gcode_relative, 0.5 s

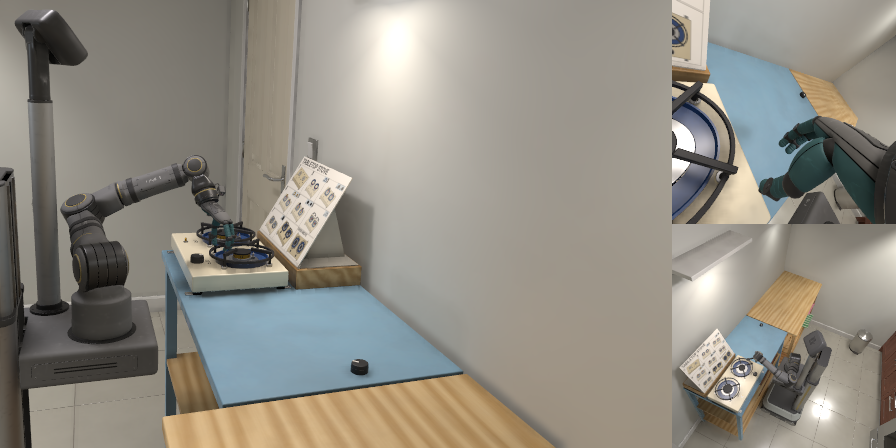R 364 156 143, 0 0 -100, 40 -91 0, 48, tips 12 9 105, 18 69 105, 3 70 105. Base. Camera 44 -1400 605, 37 90 -24, 93 -37 7

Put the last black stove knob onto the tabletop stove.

G91 G1 X49.2 Y-122.3 Z-23.2 A0.0 B-0.3 C-6.2 S48.4
M100 (index) 0.0 1.0 0.0
